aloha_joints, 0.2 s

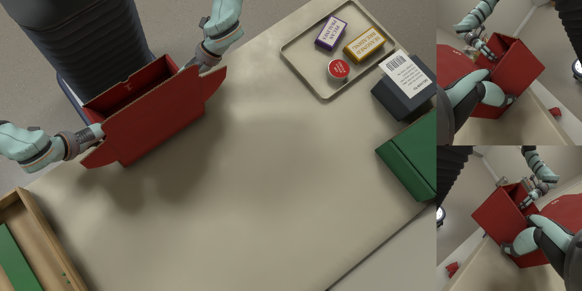R joints 33 37 -27 89 107 -85 -42, 468 -142 24, 9 15 -98, -2 99 15, 24, tips 13 33 103, 18 69 106, 4 70 105. L joints 41 41 -43 90 104 -72 -37, 469 107 19, 9 -8 -99, 0 100 -8, 4, tips 12 -38 103, 17 -54 104, 4 -55 105. Torso joints 277. Base. Camera 863 -96 966, -23 17 -96, 59 81 1
[0.721, 0.708, -0.742, 1.573, 1.813, -1.258, -0.639, 0.05, 0.012, -0.038, 0.103, 0.017, -0.054, 0.104, 0.004, -0.055, 0.105, 0.573, 0.639, -0.465, 1.554, 1.873, -1.480, -0.728, 0.30, 0.013, 0.033, 0.103, 0.018, 0.069, 0.106, 0.004, 0.070, 0.105, 0.277, 0.000, 0.000, 0.000]

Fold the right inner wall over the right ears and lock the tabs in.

[0.717, 0.704, -0.745, 1.568, 1.801, -1.253, -0.645, 0.01, 0.015, -0.061, 0.091, 0.017, -0.040, 0.099, 0.004, -0.047, 0.102, 0.562, 0.631, -0.441, 1.534, 1.928, -1.480, -0.777, 0.10, 0.016, 0.056, 0.092, 0.018, 0.055, 0.104, 0.004, 0.063, 0.104, 0.277, 0.000, 0.000, 0.000]
